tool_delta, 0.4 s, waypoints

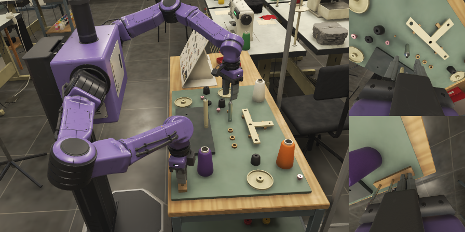R -32 730 686, 0 100 0, -25 0 -97, 7. L 182 637 1054, -1 100 0, 48 0 -88, 42. Base. Camera 1589, -4 57 82, 100 8 0

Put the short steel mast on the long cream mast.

R500500500500500500493 L505501577499501497500 B500500500
